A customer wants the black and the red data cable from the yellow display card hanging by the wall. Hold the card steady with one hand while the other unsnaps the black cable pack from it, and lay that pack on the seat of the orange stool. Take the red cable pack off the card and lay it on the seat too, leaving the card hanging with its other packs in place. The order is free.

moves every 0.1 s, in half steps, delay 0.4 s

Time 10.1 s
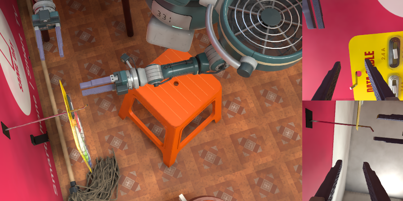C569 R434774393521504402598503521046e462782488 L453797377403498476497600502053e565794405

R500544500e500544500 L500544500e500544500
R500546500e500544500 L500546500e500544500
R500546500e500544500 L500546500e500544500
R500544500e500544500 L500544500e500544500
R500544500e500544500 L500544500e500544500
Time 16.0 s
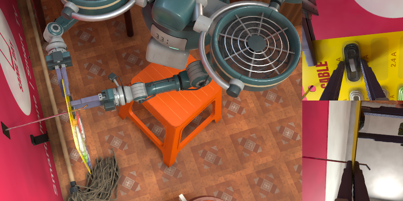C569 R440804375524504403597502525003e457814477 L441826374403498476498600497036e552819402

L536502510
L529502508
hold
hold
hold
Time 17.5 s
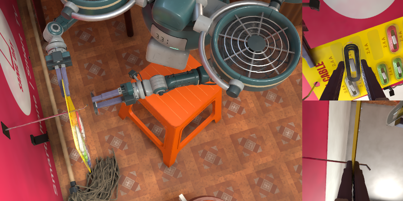C569 R440804375524505403597502525003e456813477 L461836381404514474519597485036e572827411

R504500501505500480500 L584566545515496465500
R504500501506500477500 L584564547514496463500
R504500501507500479500 L585560549514496463500
R502500501505500482500 L583558549514496463500
R502500501504500486500 L583556549515496465500e528484532
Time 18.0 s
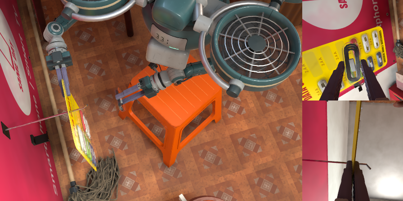C569 R440804375525504403597495524003e456813477 L482853390415546475548588497036e586826422

L581554552517496464500e525484528
L584550553516496462500e519482530
L584546553514496463500e515482531
L581542552514496463500e514482527
L582538554515496465500
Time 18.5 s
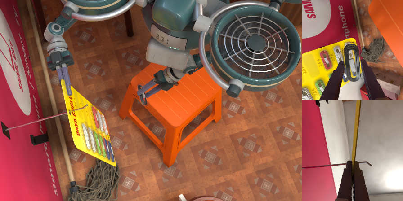C569 R441804375526504403595479524003e456813478 L502866401433571478571570507036e596822432

L584534553514496463500
L583532551514498463500
L583526551514498463500
L583522549514498463500
L580522546513498465500
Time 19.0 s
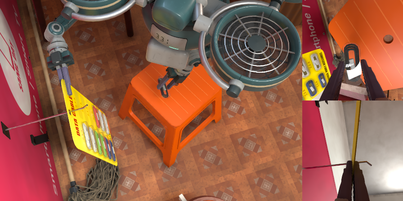C569 R441804375526504403594478524003e456812478 L525879415462592488590540518036e601817439

L559536533509500474500
L537550519506500484500
L514552506e494514485
L503542503
L500524500
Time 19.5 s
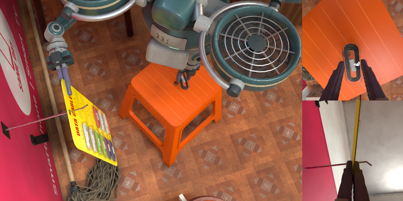C569 R441804375526504403594478524003e456812478 L547886427493600498597507522036e602813445

hold
hold
hold
L501500502500500500517
hold
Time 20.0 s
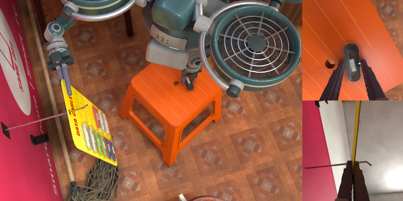C569 R441804375526504403594478524003e456813478 L551896429500600500597500523036e601815443

hold
hold
hold
hold
L500486500
L500462500
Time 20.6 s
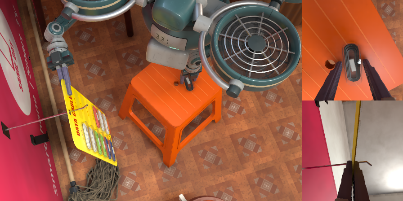C569 R441804375526504403594478524003e456813478 L551896429500600500597500523051e601815443

L490446495499500504500
L473442485496500514500
L452450472492500523500
L437466462490498532500
L427480454490498536500
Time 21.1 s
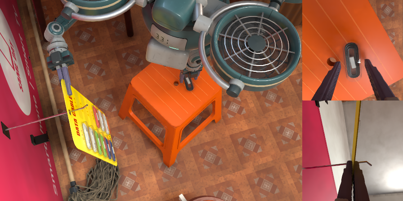C569 R441804375526504403594478524003e456813478 L551891429500600500597500523053e602815444

L426484451490498536500
L423484449490500538500e499518469
L421484450490500538500e498520465
L421484450490498538500
L419482448490498538500
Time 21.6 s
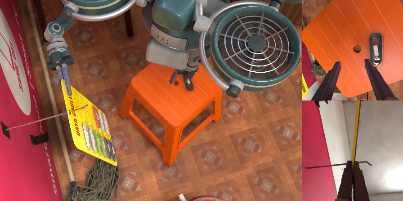C569 R441804375526504403594478524003e456813478 L537882421476597494594525523053e603814443

L419482448491498540500
L419482448490498538500
L419482448490498538500
L417482451490500538500
L419484450490500538500
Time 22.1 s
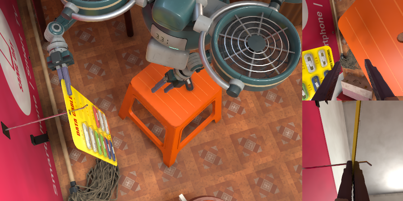C569 R441804375526504403594478524003e456813478 L519878410449585487583552521053e601819436

L417482451490500538500
L415482451490498538500
L416482453490498538500
L419482457492500536500
L427484463493500533500
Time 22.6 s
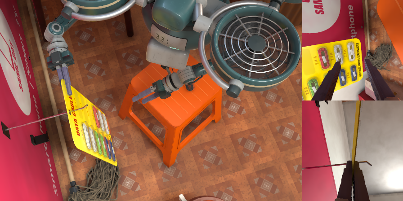C569 R441804375526504403594478524003e456813478 L495874396422560480558580516053e594824427

L437486468494500529500
L449490475494500523500
L466494483496500516500
L483498492
L496500499
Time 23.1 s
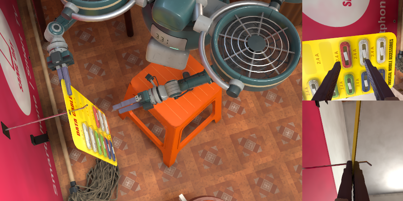C569 R441804375526504403594478524003e456813478 L475869385408531476529595510053e580827414

hold
hold
L484506496
L466510491
L453512488
L453512488
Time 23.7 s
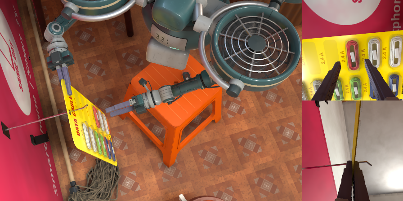C569 R441804375526504403594478524003e456813478 L469868382405522476520598508053e572827408

L462510490
L473506491499500498500
L486504496
hold
hold
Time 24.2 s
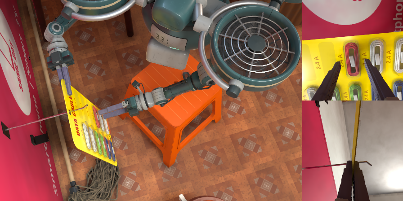C569 R441804375526504403594478524003e456813478 L461870381405521476520598508053e561824405

hold
L500500500500500500460
L500500500500500500460
L500500500500500500460
hold
L500500500500500500460
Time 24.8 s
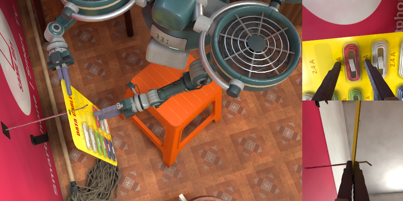C569 R441804375526504403594478524003e456813478 L457871380406522476521597508053e554821404

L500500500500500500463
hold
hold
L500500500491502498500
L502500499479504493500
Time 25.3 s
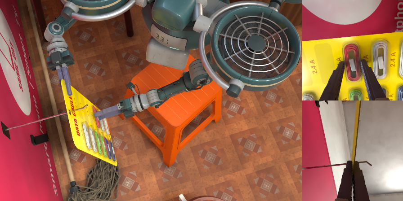C569 R441804375526504403594478524003e456813478 L457871380406522476521598508036e554821404

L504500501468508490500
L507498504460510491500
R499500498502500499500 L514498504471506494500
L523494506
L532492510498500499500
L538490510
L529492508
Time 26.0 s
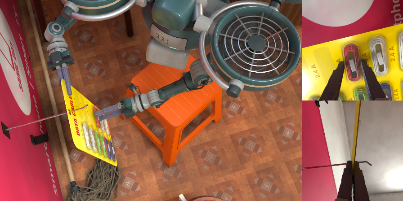C569 R441804375525504403595478524003e456813478 L458871380405522476525596490036e556822405

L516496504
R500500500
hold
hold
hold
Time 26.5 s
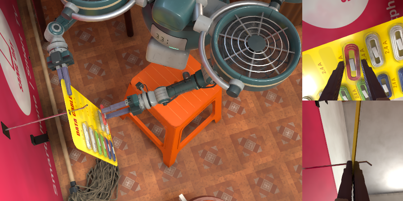C569 R441804375525504403594477524003e456813478 L465869382406522475526595485037e567826408

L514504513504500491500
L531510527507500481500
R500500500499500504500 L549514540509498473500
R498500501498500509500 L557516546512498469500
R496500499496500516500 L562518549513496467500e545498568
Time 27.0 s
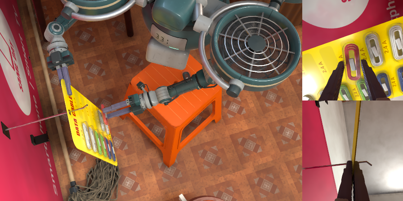C569 R441804375525504403594477524003e456813478 L466869382406522475526595485037e568826408

R496500499495500518500 L562518551513496465500
R495500497493502521500 L564520550514496463500
R496500499495502520500e498498501 L562518549514496463500
R496500499495500518500 L563518546514494463500
R496500499496500514500 L563518544515494465500
